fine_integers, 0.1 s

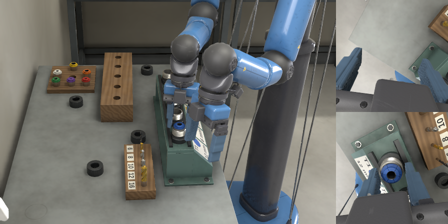R 426 165 166, 11 13 -99, 77 -64 0, 42. L 487 366 242, 17 6 -98, 0 -100 -6, 94. Base. Camera 1050 1127 947, -44 -72 -54, -87 50 4
42648,16520,16580,-27669,-13044,-2355,4249,48708,36605,24160,-30680,74,-2614,9400,0,0,0

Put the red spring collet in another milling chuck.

42679,16464,17119,-27665,-13043,-2373,4249,48716,36595,24166,-30678,75,-2616,9400,-24,2,1
